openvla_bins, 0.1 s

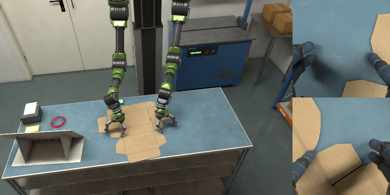R -212 237 1537, -24 95 22, -97 -25 6, 87, tips 0 -52 146, 12 52 147, -12 52 147. L 148 204 1560, 40 88 27, -87 45 -19, 88, tips 0 53 145, 12 -52 146, -12 -52 146. Base. Camera 2055, -3 -72 -69

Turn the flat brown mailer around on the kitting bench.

140 126 130 129 129 128 185 128 127 127 128 128 128 128 128 128 141 127 128 128 128 128 177 128 128 128 128 128 128 128 128 128 128 128 128
